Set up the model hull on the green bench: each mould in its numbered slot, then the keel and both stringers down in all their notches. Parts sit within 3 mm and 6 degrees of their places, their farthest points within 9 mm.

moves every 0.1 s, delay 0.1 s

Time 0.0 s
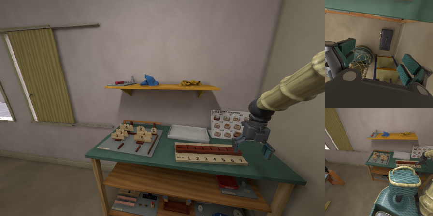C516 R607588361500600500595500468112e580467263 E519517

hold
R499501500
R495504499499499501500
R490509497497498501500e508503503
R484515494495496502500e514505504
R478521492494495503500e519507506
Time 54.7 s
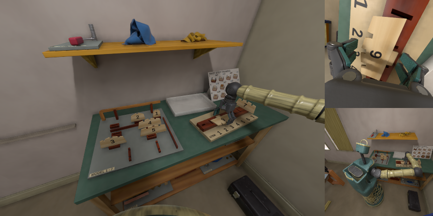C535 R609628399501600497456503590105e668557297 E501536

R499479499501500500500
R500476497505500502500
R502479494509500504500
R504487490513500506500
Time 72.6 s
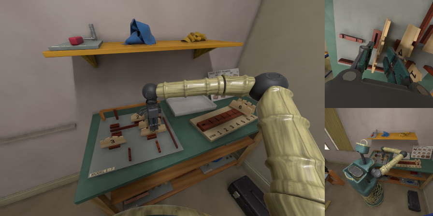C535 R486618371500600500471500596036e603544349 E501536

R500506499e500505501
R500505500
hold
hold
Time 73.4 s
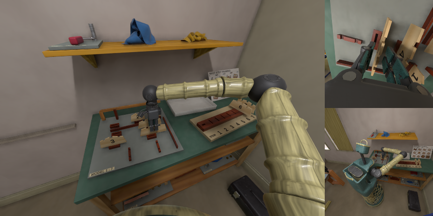C535 R486620371500600500471501596022e603545349 E501536

hold
hold
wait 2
R499488500
R502476500501501500500
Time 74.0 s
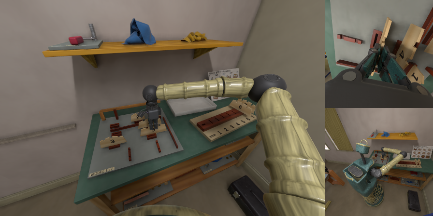C535 R486620371500600500471501596005e603545349 E501536

R511469503501503500500e513486491
R524470506500506500500e522491488
R538478512499510500500e532494483
R548486515499512500500e538496479
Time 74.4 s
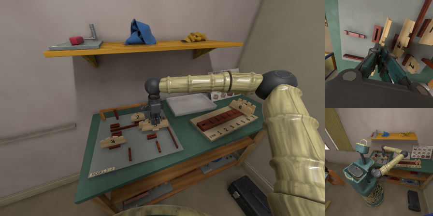C535 R491609373500600500475500597005e609540346 E501536

R553491516500513500500e541500477
R553494516500514500500e539502477
R553497516500514499500e537503476
R553497517500514499500e534503476
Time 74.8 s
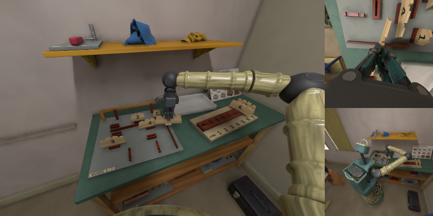C535 R513605380499600500495500600005e626540336 E501536

R554497517500514499500e532504476
R554496516500514499500e531505476
R553497516500514500500e529506476
R553497517500514500500e526506477
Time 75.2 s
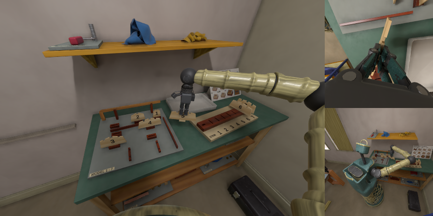C535 R537603387500600500516500599005e640542326 E501536

R553497516500514499500e524505477
R553497516500514499500e522505478
R553497516501513499500e520505479
R553497517501513499500e518504480
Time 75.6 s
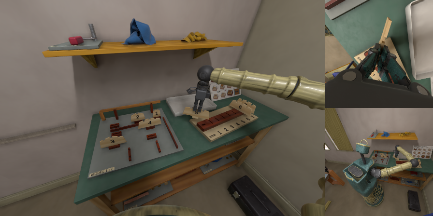C535 R560602395499600499537501593005e651545315 E501536

R553497516500514499500e515505483
R553496516500514499500e514506484
R553496517500514500500
R553496517500514500500
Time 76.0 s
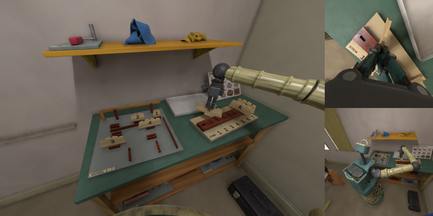C535 R584601402500600500555500584005e659548307 E501536

R553497516501514499500e509505489
R552497516501514499500
R553497517500514499500
R553497517500514499500e503502496
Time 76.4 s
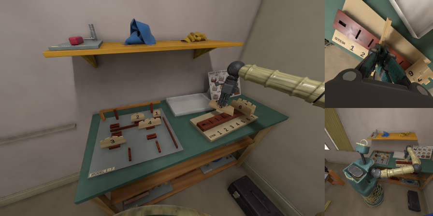C535 R608600409499600500572501570005e663549302 E501536

R552499517501514499500e503506498
R551503516501513499500
R546510514500512499500
R538517512500510499500
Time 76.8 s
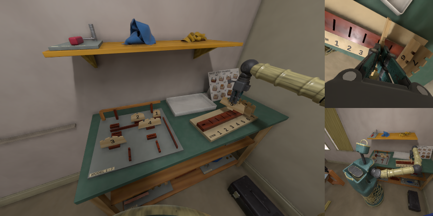C535 R631600417499600500584501554005e664551301 E501536

R522520508501506499500
R509519504501503499500
R502511501
R499503500e501505500
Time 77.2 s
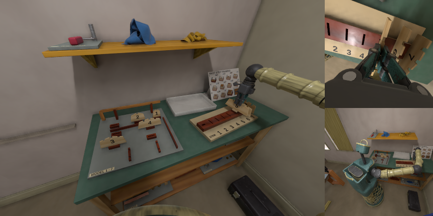C535 R642608421500600500590500544005e664553302 E501536

hold
hold
hold
hold
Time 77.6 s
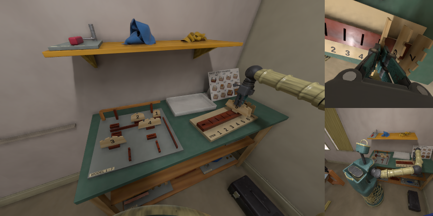C535 R643609421500600500590500544005e664554302 E501536

R497499500
R497498500
hold
hold
hold
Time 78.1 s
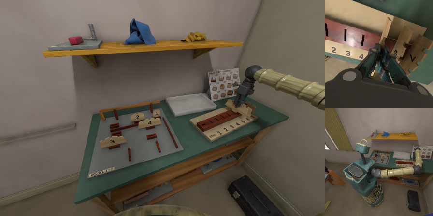C535 R642609421500600500590500544005e664554302 E501536

R499500500
R499501500
R499502499
R499503499
R500504500
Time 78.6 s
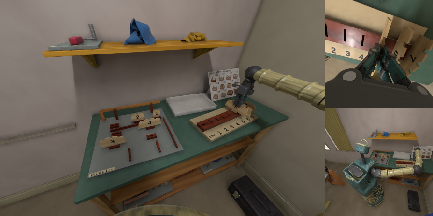C535 R642610421500600500590500544005e664554302 E501536

R499505500
R499505500
R499504499
R499505499
